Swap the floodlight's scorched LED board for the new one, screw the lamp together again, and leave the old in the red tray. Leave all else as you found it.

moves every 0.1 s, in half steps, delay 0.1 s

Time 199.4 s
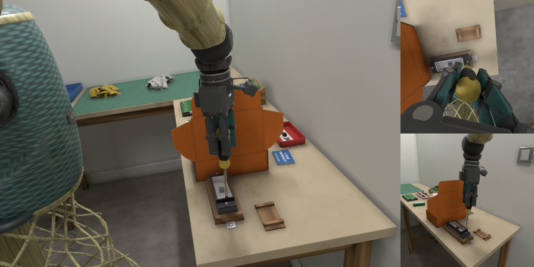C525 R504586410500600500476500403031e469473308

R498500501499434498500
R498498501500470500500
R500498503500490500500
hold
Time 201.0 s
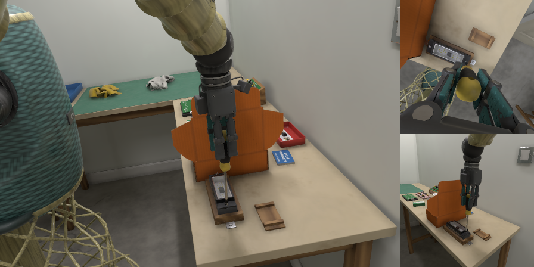C525 R504588410500600500522500402031e471478306

R498506497501556502500
R498506497501558502500
R496506498501558502500e497490505
R496504498500558500500
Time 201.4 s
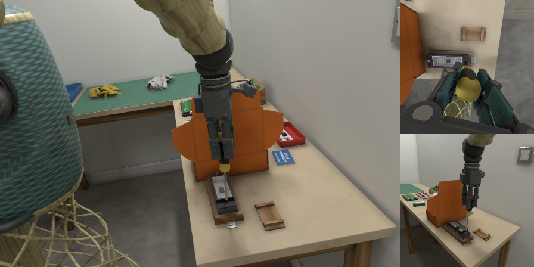C525 R504588409500600501481501402031e469475308

R496504498501560502500
R496504498500560503500e496484511
R496504501500560503500
R494504499501560502500
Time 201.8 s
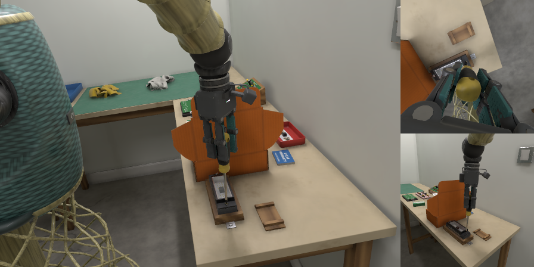C525 R503588409501600500440501420031e468471310

R493504501501558502500e496480514
R494504502501558502500
R497504502500558503500e498482517
R497504502500560503500
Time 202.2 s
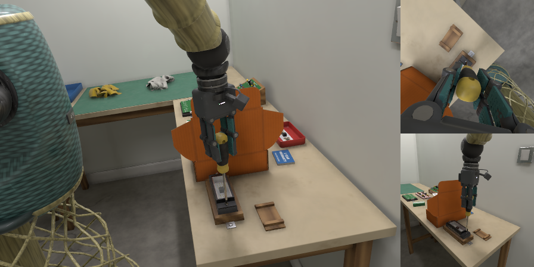C525 R502588409501600500411501454031e467466313

R496504501501560502500
R494504502501560502500e495478519
R495504504501558502500
R497504502501558502500
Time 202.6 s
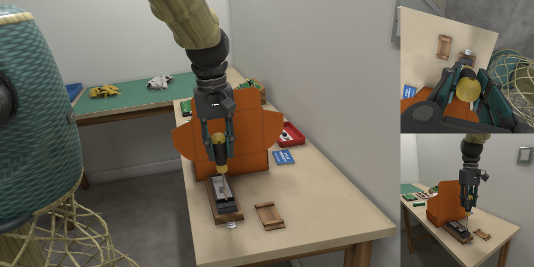C525 R502588409501600500400501497031e465460317

R497504502501560502500e496478524
R497504502501560502500
R498504504501558502500
R498504504500558503500
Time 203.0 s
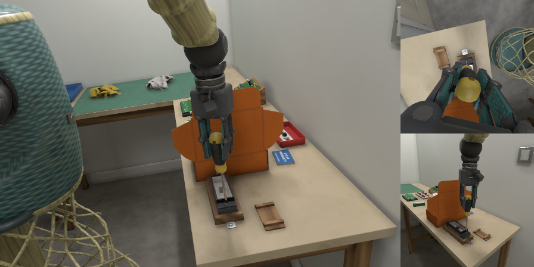C525 R501588409501600500411501546031e463453325

R498504504501560502500e493476533
R498504504501560502500
R498504504501560502500e495476535
R499504506501558502500
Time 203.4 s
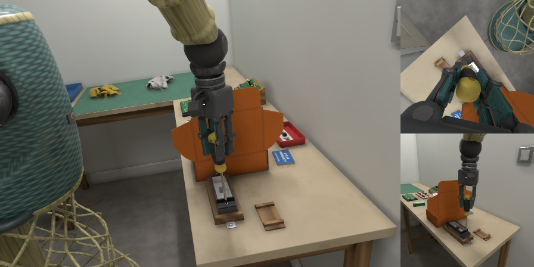C525 R501588410501600500436500577031e461448331

R501504504501558502500
R501504504501560502500
R500504503501560502500e491476543
R501504504500558500500
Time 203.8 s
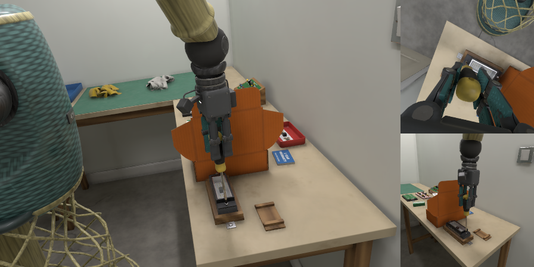C525 R501588410500600500476500597031e459442340

R501504504500558500500e490478546
R501504504500560500500
R501504502500560500500
R501504502500560500500
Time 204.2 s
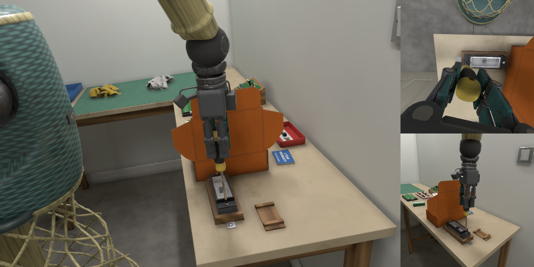C525 R501588411500600500520500598031e456437350

R501504502500560500500
R501504502500560500500e491482553
R503504500498558501500
R503504500498558501500
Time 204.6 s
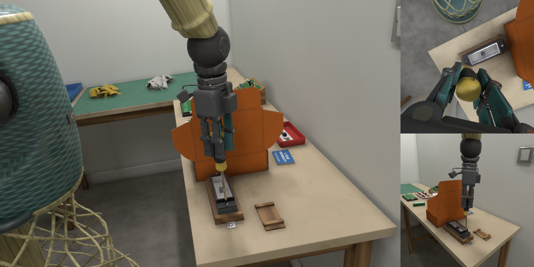C525 R502588411500600501561499579031e454432360

R503504500497560500500e486486560
R502504499497560500500
R502504499497558500500
R502504499497560500500
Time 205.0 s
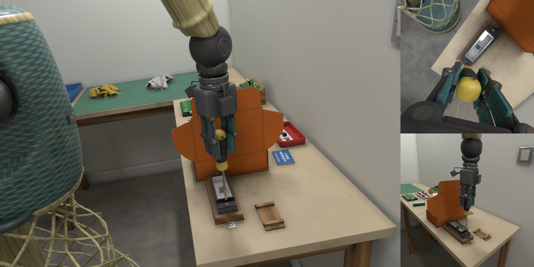C525 R503588411500600502589500545031e451430370

R502504499497546500500
R499504498497522500500
hold
hold
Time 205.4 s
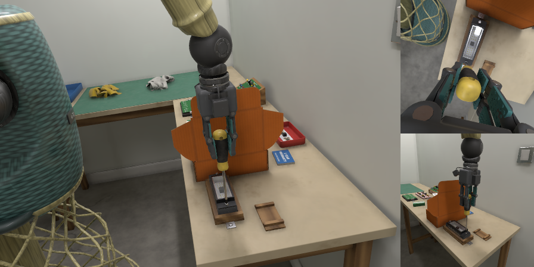C525 R503588411500600502599500515031e449428377

hold
R500494500e496498508
R500488500e490494503
R499488498497500500500e491494502
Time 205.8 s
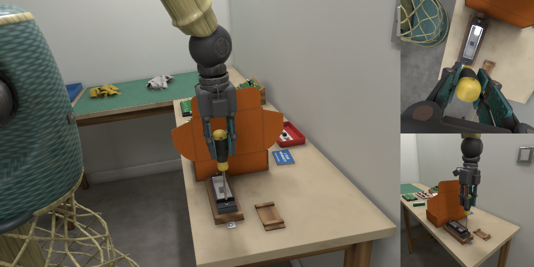C525 R503587411500600502599500514031e449427377

R498494501497492500500e498498494
R498498501500456500500
R500500500500416500500
R502500499502400499500
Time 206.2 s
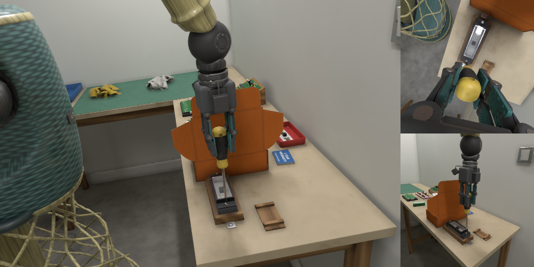C525 R503586411500600500596500529031e448427374

R502500499502398499500e528528409
R500498500500396500500
R500500500500396500500e528540409
R502500499502398499500e526546410
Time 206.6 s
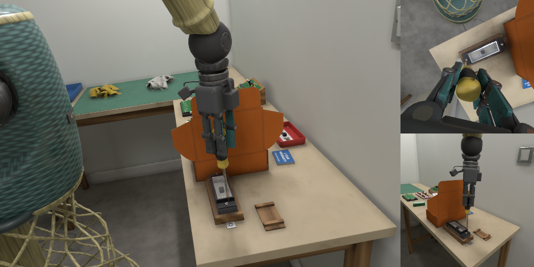C525 R503586411500600500547500588031e454433356

R502500499500398497500e524550415
R500500500500398497500
R500500500500398500500e524554427
R500500500500396500500e524554430
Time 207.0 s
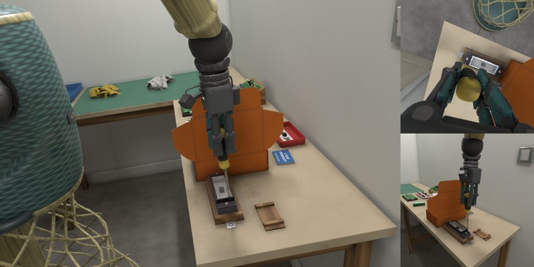C525 R503586411500600501470500595031e459443337

R500500500499396498500e522554437
R500500500500398497500
R500500500502398499500e514550450
R500500500500396500500e516550456
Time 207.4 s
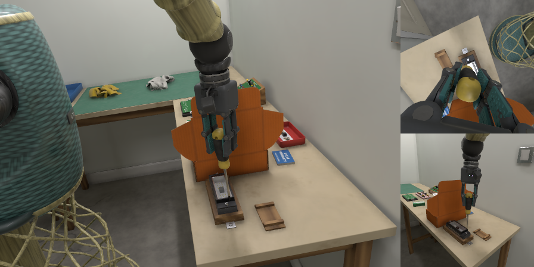C525 R503586410500600501407500536031e465458320

R501500502499396498500e516548462
R501500502500398497500
R498500501502398499500e511542469
R498498501499396498500e512542470
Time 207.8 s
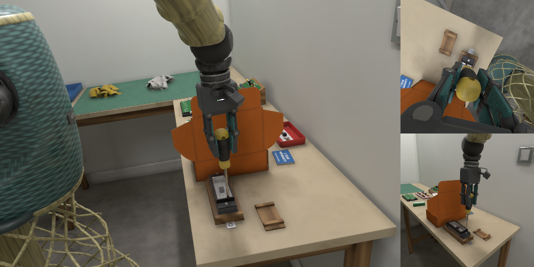C525 R504586410500600500405500468031e467465314

R500500500499396498500
R502500499500396500500e509536475
R500500500500396500500
R500500500500396497500e508534481
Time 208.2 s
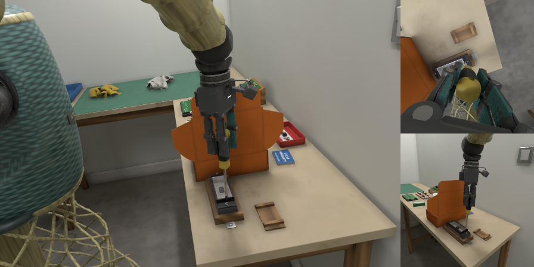C525 R504586410500600500457500410031e469474308

R500500500500402497500
R500498500500434500500
R498500501500470500500e503512495
R500500503500490500500
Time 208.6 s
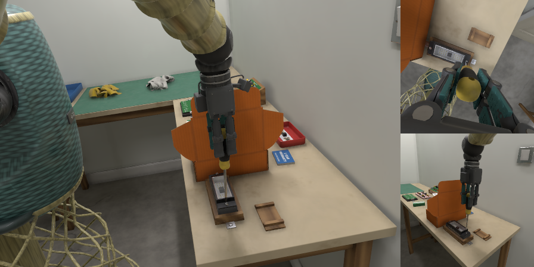C525 R504586410500600501523501403031e471480305

hold
hold
R499502498
R500504497500498500500
